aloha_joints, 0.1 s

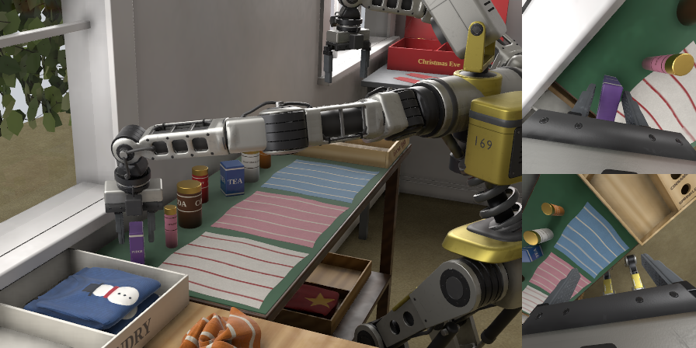R joints 119 5 -97 65 118 -98 61, 466 14 272, 0 0 -100, 0 -100 0, 110. L joints 58 98 -73 52 112 -78 -72, 253 724 60, 16 -7 -99, -41 -91 0, 48. Torso joints 296. Base. Camera -997 1242 678, 79 -52 -34, -55 -84 1
[1.007, 1.705, -1.267, 0.911, 1.950, -1.358, -1.255, 0.43, 2.071, 0.080, -1.690, 1.141, 2.057, -1.710, 1.065, 1.00, 0.296, 0.000, 0.000, 0.000]

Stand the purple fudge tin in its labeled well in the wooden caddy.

[1.007, 1.704, -1.266, 0.910, 1.950, -1.358, -1.255, 0.41, 2.071, 0.079, -1.690, 1.141, 2.057, -1.710, 1.065, 1.00, 0.296, 0.000, 0.000, 0.000]
